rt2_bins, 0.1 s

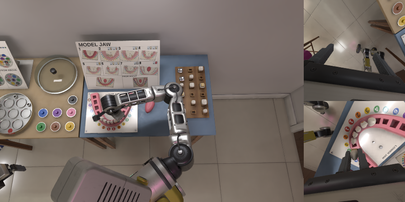R 411 -124 105, 0 0 -100, 99 15 0, 20. L 414 375 259, 0 0 -100, 0 -100 0, 110. Base. Camera 60 -99 1207, 26 -19 -95, -61 -79 -1

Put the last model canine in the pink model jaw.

0 128 128 122 128 128 128 255 128 128 128 128 128 128 0 128 128 128
